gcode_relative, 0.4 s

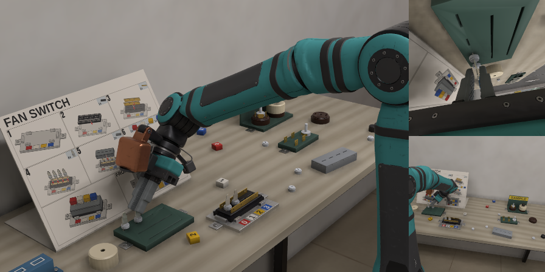R 637 59 54, 9 67 -73, -99 14 1, 12. Camera -122 951 715, 50 -77 -39, -84 -54 -3

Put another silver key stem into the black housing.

G4 P0
